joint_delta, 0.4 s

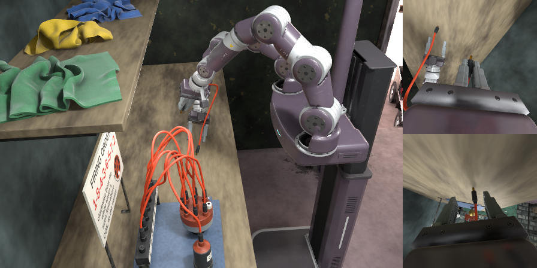R joints 29 57 38 68 -117 -54 -7, 455 -223 877, 19 71 -68, -94 -7 -34, 60. L joints -33 17 22 97 4 11 -52, 488 -90 1136, 46 -31 -83, 89 21 41, 14. Torso joints 814. Base. Camera 416 1068 1831, 1 -81 -58, -100 3 -6

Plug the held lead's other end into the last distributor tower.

R490485524515550523475474 L500500500500503501497487 B500500500
